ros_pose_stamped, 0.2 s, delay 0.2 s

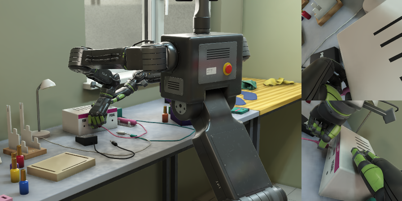R 556 47 57, -3 28 -96, 23 94 26, 30, tips 55 104 75, 27 143 97, 3 155 100, -18 145 96, -40 123 85. L 468 184 28, 3 -17 -98, 22 -96 17, 0, tips 14 -38 104, 19 -59 108, 6 -46 63, -10 -43 56, -22 -42 51. Base. Camera -1300 1276 573, 77 -60 -20, -62 -79 0
right_pose: {position: {x: 0.5557, y: 0.0469, z: 0.0572}, orientation: {x: -0.112, y: -0.984, z: -0.138, w: 0.029}}
right_gripper: {position: 0.0303}
right_thumb: {thumb_x: 0.0551, thumb_y: 0.1036, thumb_z: 0.0748}
right_index: {index_x: 0.0271, index_y: 0.1433, index_z: 0.0969}
right_middle: {middle_x: 0.0030, middle_y: 0.1546, middle_z: 0.1005}
right_ring: {ring_x: -0.0185, ring_y: 0.1454, ring_z: 0.0964}
right_little: {little_x: -0.0399, little_y: 0.1232, little_z: 0.0848}
left_pose: {position: {x: 0.4681, y: 0.1843, z: 0.0275}, orientation: {x: 0.990, y: 0.112, z: 0.005, w: 0.088}}
left_gripper: {position: 0.0000}
left_thumb: {thumb_x: 0.0137, thumb_y: -0.0380, thumb_z: 0.1037}
left_index: {index_x: 0.0187, index_y: -0.0595, index_z: 0.1080}
left_middle: {middle_x: 0.0065, middle_y: -0.0455, middle_z: 0.0630}
left_ring: {ring_x: -0.0102, ring_y: -0.0430, ring_z: 0.0562}
left_little: {little_x: -0.0216, little_y: -0.0420, little_z: 0.0512}
base: {forward: 0.0000, left: 0.0000, turn_left: 0.000}

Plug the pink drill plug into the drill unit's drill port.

right_pose: {position: {x: 0.5396, y: 0.0436, z: 0.0303}, orientation: {x: -0.081, y: -0.992, z: -0.082, w: 0.051}}
right_gripper: {position: 0.0153}
right_index: {index_x: 0.0265, index_y: 0.1435, index_z: 0.0969}
right_middle: {middle_x: 0.0159, middle_y: 0.1243, middle_z: 0.1237}
right_ring: {ring_x: -0.0088, ring_y: 0.1239, ring_z: 0.1140}
right_little: {little_x: -0.0399, little_y: 0.1222, little_z: 0.0850}
left_pose: {position: {x: 0.4809, y: 0.1824, z: 0.0280}, orientation: {x: 0.990, y: 0.109, z: 0.008, w: 0.090}}
left_gripper: {position: 0.0001}
left_thumb: {thumb_x: 0.0195, thumb_y: -0.0542, thumb_z: 0.0946}
left_index: {index_x: 0.0222, index_y: -0.0390, index_z: 0.0949}
left_middle: {middle_x: 0.0065, middle_y: -0.0456, middle_z: 0.0630}
left_ring: {ring_x: -0.0104, ring_y: -0.0432, ring_z: 0.0557}
left_little: {little_x: -0.0211, little_y: -0.0420, little_z: 0.0515}
